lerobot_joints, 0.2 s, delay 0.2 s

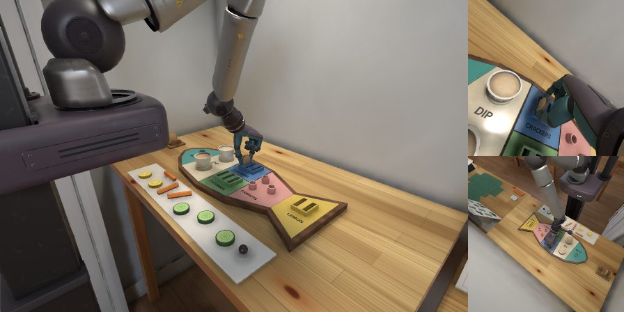R joints 14 65 28 117 28 -42 -39, 491 90 55, 0 1 -100, 100 1 0, 19, tips 16 23 124, 16 69 125, 6 45 63, -10 42 57, -22 42 52. Torso joints 873. Base. Camera -48 -497 413, 58 70 -40, 76 -65 -2
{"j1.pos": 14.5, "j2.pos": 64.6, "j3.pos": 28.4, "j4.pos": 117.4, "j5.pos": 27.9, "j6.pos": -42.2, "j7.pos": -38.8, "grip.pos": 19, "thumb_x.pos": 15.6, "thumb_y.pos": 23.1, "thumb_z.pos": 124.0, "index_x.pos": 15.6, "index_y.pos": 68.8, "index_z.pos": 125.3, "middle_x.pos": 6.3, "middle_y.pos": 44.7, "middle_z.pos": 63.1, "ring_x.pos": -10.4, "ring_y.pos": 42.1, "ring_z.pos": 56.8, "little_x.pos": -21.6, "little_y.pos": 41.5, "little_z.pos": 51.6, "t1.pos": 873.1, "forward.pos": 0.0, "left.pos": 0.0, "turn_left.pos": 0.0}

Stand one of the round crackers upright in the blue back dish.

{"j1.pos": 14.5, "j2.pos": 64.0, "j3.pos": 28.4, "j4.pos": 117.7, "j5.pos": 28.2, "j6.pos": -41.9, "j7.pos": -38.9, "grip.pos": 23, "thumb_x.pos": 15.5, "thumb_y.pos": 19.7, "thumb_z.pos": 124.1, "index_x.pos": 16.0, "index_y.pos": 72.3, "index_z.pos": 125.6, "middle_x.pos": 6.3, "middle_y.pos": 44.7, "middle_z.pos": 63.0, "ring_x.pos": -10.6, "ring_y.pos": 42.4, "ring_z.pos": 56.6, "little_x.pos": -20.8, "little_y.pos": 40.7, "little_z.pos": 52.3, "t1.pos": 873.2, "forward.pos": 0.1, "left.pos": 0.0, "turn_left.pos": 0.0}
